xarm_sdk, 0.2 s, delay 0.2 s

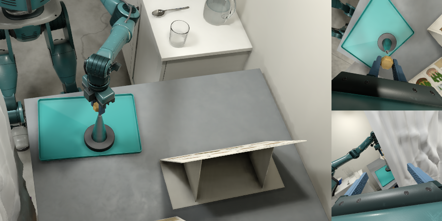R 358 -324 290, 57 82 -7, 80 -57 -17, 110. L 596 123 217, 0 0 -100, 94 33 0, 31. Base. Camera 1453 -143 1530, -49 30 -82, 35 93 13
right.set_servo_cartesian([358.3, -324.5, 290.2, -112.1, -79.2, -13.1])
right.set_gripper_position(850)
left.set_servo_cartesian([595.9, 122.5, 217.4, 179.8, 0.2, 109.6])
left.set_gripper_position(238)
base.move(0.0, 0.0, 0.0)

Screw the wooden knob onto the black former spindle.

right.set_servo_cartesian([358.3, -324.4, 290.2, -112.1, -79.2, -13.1])
left.set_servo_cartesian([592.5, 131.0, 193.6, 179.9, 0.2, 109.6])
left.set_gripper_position(155)
base.move(-0.1, 0.1, 0.0)
